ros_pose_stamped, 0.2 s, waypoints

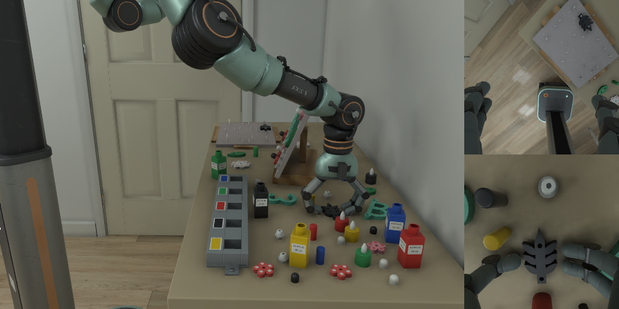R 385 -508 0, 0 0 -100, 79 -61 0, 46, tips 0 -32 130, 12 30 130, -12 31 130. L 579 188 287, 0 0 -100, 0 -100 0, 126, tips 0 75 145, 12 -74 147, -12 -74 147. Base. Camera -305 -961 420, 62 71 -33, 75 -66 0
right_pose: {position: {x: 0.3854, y: -0.5085, z: -0.0004}, orientation: {x: 0.897, y: 0.443, z: 0.000, w: 0.002}}
right_gripper: {position: 0.0458}
right_thumb: {thumb_x: 0.0000, thumb_y: -0.0323, thumb_z: 0.1296}
right_index: {index_x: 0.0115, index_y: 0.0304, index_z: 0.1303}
right_middle: {middle_x: -0.0115, middle_y: 0.0307, middle_z: 0.1304}
left_pose: {position: {x: 0.5789, y: 0.1876, z: 0.2867}, orientation: {x: -1.000, y: 0.000, z: 0.001, w: 0.001}}
left_gripper: {position: 0.1261}
left_thumb: {thumb_x: 0.0000, thumb_y: 0.0751, thumb_z: 0.1454}
left_index: {index_x: 0.0115, index_y: -0.0741, index_z: 0.1465}
left_middle: {middle_x: -0.0115, middle_y: -0.0741, middle_z: 0.1465}
base: {forward: 0.0000, left: 0.0000, turn_left: 0.000}

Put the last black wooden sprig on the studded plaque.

right_pose: {position: {x: 0.3851, y: -0.5084, z: -0.0006}, orientation: {x: 0.897, y: 0.443, z: -0.001, w: 0.002}}
right_gripper: {position: 0.0365}
right_thumb: {thumb_x: 0.0000, thumb_y: -0.0271, thumb_z: 0.1296}
right_index: {index_x: 0.0115, index_y: 0.0255, index_z: 0.1303}
right_middle: {middle_x: -0.0115, middle_y: 0.0257, middle_z: 0.1304}
left_pose: {position: {x: 0.5789, y: 0.1873, z: 0.2867}, orientation: {x: -1.000, y: 0.000, z: 0.001, w: 0.001}}
